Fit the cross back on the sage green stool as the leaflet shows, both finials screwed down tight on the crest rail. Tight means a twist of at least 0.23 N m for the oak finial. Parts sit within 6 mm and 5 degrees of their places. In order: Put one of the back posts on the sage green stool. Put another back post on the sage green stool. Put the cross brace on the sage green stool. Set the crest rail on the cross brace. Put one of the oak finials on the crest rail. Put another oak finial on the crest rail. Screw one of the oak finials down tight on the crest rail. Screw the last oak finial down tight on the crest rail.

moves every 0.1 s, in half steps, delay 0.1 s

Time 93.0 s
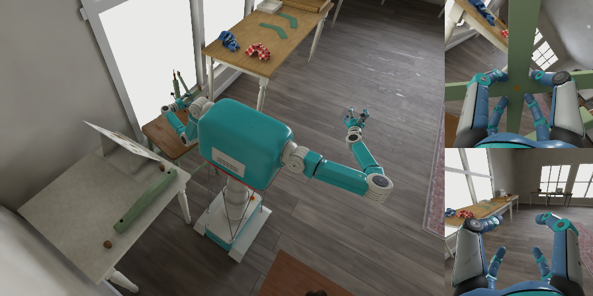C552 R679736489535499594567570475073t500457623i543500623m500543623r457500623e653723369 L444805596575500567500400500057t500535622i530500622m500465622r480500624e449805504

L502524501498500501500t499483495i478501492m485526490
L500524500t499483494i478501492m485526490
L498522499t499483494i478501492m485526490
L500518500t499483494i478501492m485526490
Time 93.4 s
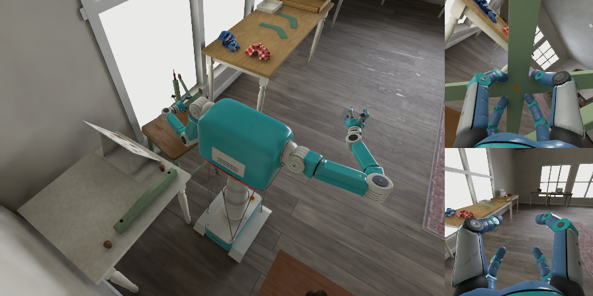C552 R679736489535499594567570475073t500457623i543500623m500543623r457500623e653723369 L444811596575501567501400501057t500535622i530500622m500465622r480500624e449805504

L500514500t499483494i478501492m485526490
L500512500t499483494i478501492m485526490
L501512498t499483494i478501492m485526490
L501514498t499483495i478501492m485526490
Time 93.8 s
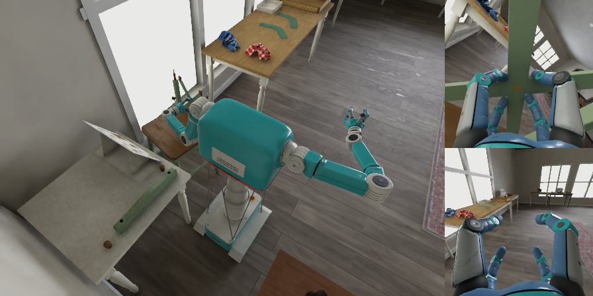C552 R679736489535499594567570475073t500457623i543500623m500543623r457500623e653723369 L444815596575501567501400501057t500535622i530500622m500465622r480500624e449805505

L500514500t499483495i478501492m485526490
L498514499t499483495i478501492m485526490
L498514499t499483494i478501492m485526490
L500514500t499483494i478501492m485526490
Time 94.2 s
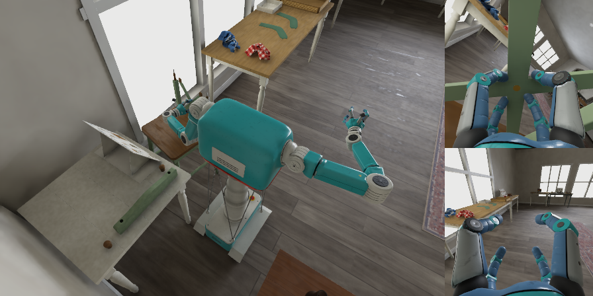C552 R679736489535499594567570475073t500457623i543500623m500543623r457500623e653723369 L444819596575501567501400501057t500535622i530500622m500465622r480500624e449805506

L500512500t499483494i478501492m485526490
L498512499t499483494i478501492m485526490
L499512498t499483494i478501492m485526490
L500512500t499483495i478501492m485526490
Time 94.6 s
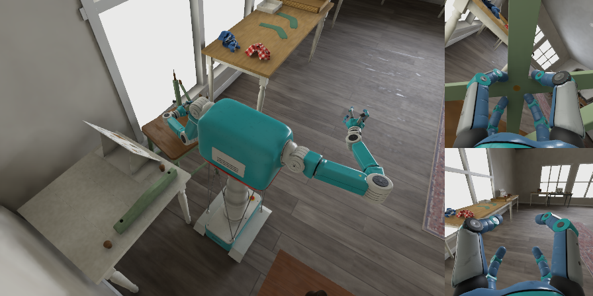C552 R679736489535499594567570475073t500457623i543500623m500543623r457500623e653723369 L444823596575501567501400501057t500535622i530500622m500465622r480500624e448804506

L500514500t499483495i478501492m485526490
L498516499t499483494i478502492m485526490
L498512499t499482494i478502492m485525490
L498510499t500480493i467500481m500530488r543500466
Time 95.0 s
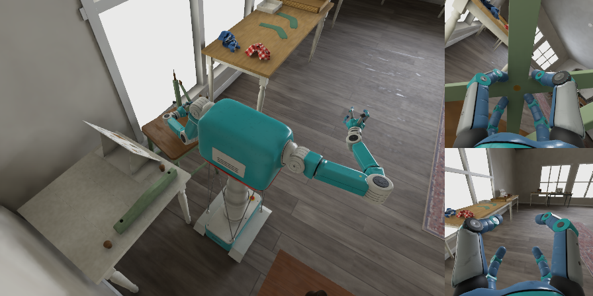C552 R680736489535499594567570475073t500457623i543500623m500543623r457500623e653723369 L444823596575500566500400500057t500536622i530500622m500465622r480500624e448804507

hold
hold
L501508498i469500483
L501508498
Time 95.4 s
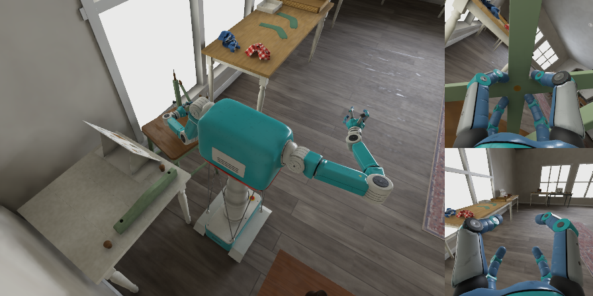C552 R680736489535499594567570475073t500457623i543500623m500543623r457500623e653723369 L444823596575500566500400500055t500535622i529500621m500466622r479500624e448804507

hold
hold
R487506515495490496500 L501506498t500487496i477500490m500521493r534500479
R474520530488480490500e513498521 Lt500496499i493500498m500506499r512500496
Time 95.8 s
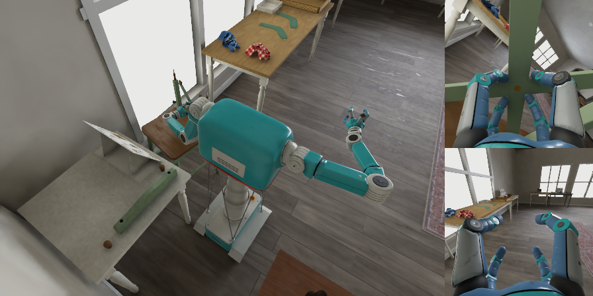C552 R679736490534500594568569476073t500457623i543500623m500543623r457500623e653723369 L444823596575501566500400500055t500535622i529500621m500466622r479500624e448804507

R461532547484468485500 L501504498t500501500i501500500m500499500r499500500
R447540559479458481500 L501502498t500502500i502500500m500498500r498500500
R432544559476452476500 L501500498t500503500i503500500m500497500r498500500
R421544555476450470500 L499496496t500504500i504500500m500496500r497500499
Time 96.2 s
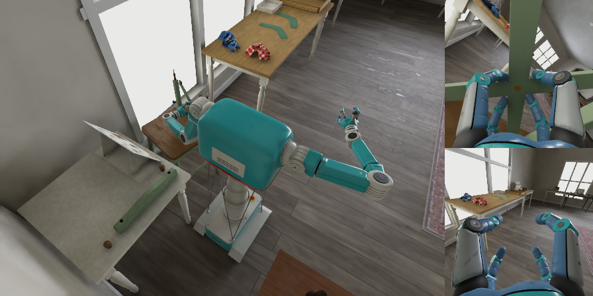C552 R669745501509511599581557486073t500457623i543500623m500543623r457500623e659727378 L444823596575501566501400501060t500537622i531500622m500464622r476500625e448804507

R411542544475448465500e526494560 L484486483t500511501i513500501m500489501r483500498
R405536536476448463500e521488563 L469476470t500512501m500487501r476500498
R401536531476448463500e521484569 L462460459504500501500t500506501i509500501r481500499e489498486
R398532532476448461500e520484579 L463442451508502502500t500498500m500499500r490500499e484500464
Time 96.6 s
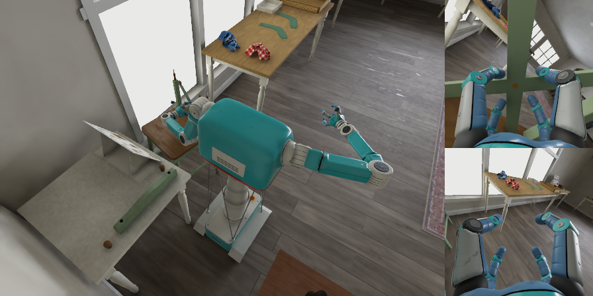C552 R648755511477531592594533512073t500457623i543500623m500543623r457500623e664724393 L439820592575501566501400501081t500548623i542500623m500453623r460500624e446804503

R396532531477448460500e517488589 L476418447511506505500m500504500r498500500e479502452
R393530530477450458500e512492600 L488396442519510508500e486502456
R392530532477450458500e505492614 L495384440522510509500r501500500e488498463
R393530535477452458500e495490628 L495384442520510510500e484494470
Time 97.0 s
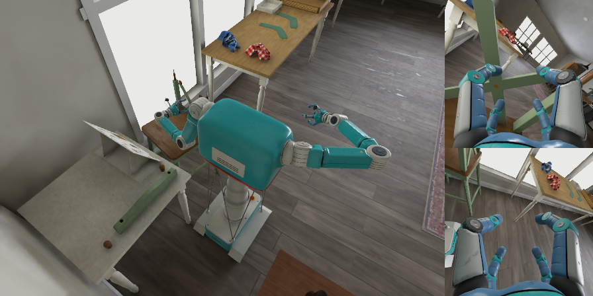C552 R625764518459557571589509545073t500457623i543500623m500543623r457500623e667722415 L435801580578498563506401490076t500545623i544500623m500455623r455500623e443804493

R393526537475452457500e480486642 L498382443520512510500e489494488
R390526540473454456500e461482655 L504380447522512511500e473488486
R391526544473456456500e439476661 L515380457521514515500e462482488
R392524547473458456500e415472658 L527380466519516518500
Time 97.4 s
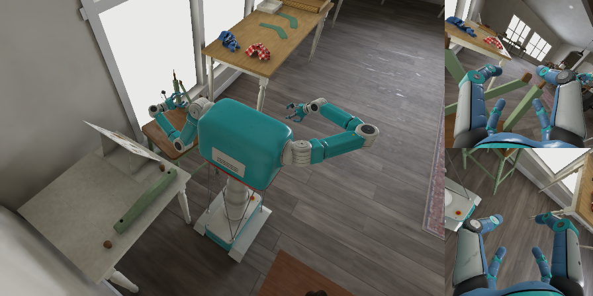C552 R601772526461582542568495573073t500457623i543500623m500543623r457500623e659718449 L435775568583497556514404474076t500545623i544500623m500456623r455500623e437801489

R393524551474458455500 L545380482516516524500
R393524551473460456500 L561386498515516527500
R400522549475464459500 L576396512512516531500
R409520544477466464500 L587406524507516531500
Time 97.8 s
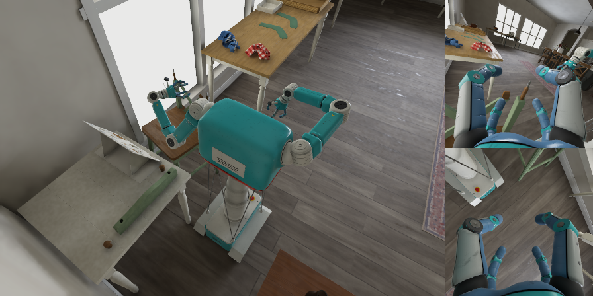C552 R578778537482598513540495592073t500457623i543500623m500543623r457500623e631715480 L447750565589508545528412461076t500545623i544500623m500456623r456500623e425794498

R429514533483474472500 L596416535505516533500
R454510520491484483500 L600424543504514535500
R479504508496492493500 L602426543504512535500
R493498502499498498500 L601426545502512534500
